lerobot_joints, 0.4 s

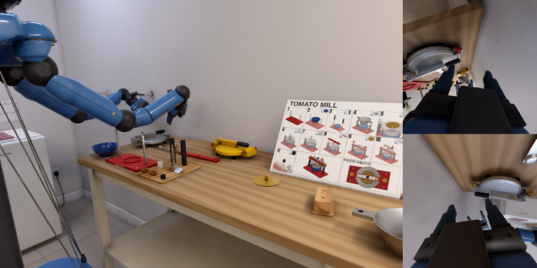R joints 8 46 67 47 -95 89, 730 -144 150, 28 69 -67, -94 6 -34, 70. L joints 5 44 67 49 -87 76, 745 104 148, 35 -72 -59, 83 -5 56, 70. Torso joints 629. Base. Camera -242 -1344 403, 68 70 -22, 71 -71 -5
{"right_j1.pos": 8.0, "right_j2.pos": 45.9, "right_j3.pos": 67.4, "right_j4.pos": 46.6, "right_j5.pos": -95.4, "right_j6.pos": 89.4, "right_grip.pos": 75, "left_j1.pos": 4.8, "left_j2.pos": 44.1, "left_j3.pos": 67.3, "left_j4.pos": 48.9, "left_j5.pos": -86.8, "left_j6.pos": 75.9, "left_grip.pos": 74, "t1.pos": 628.8, "forward.pos": 0.0, "left.pos": 0.0, "turn_left.pos": 0.0}

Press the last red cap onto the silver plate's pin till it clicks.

{"right_j1.pos": 8.1, "right_j2.pos": 45.9, "right_j3.pos": 67.5, "right_j4.pos": 46.6, "right_j5.pos": -95.5, "right_j6.pos": 89.4, "right_grip.pos": 75, "left_j1.pos": 4.8, "left_j2.pos": 44.1, "left_j3.pos": 67.3, "left_j4.pos": 48.9, "left_j5.pos": -86.8, "left_j6.pos": 75.9, "left_grip.pos": 74, "t1.pos": 628.8, "forward.pos": 0.1, "left.pos": 0.1, "turn_left.pos": 0.0}
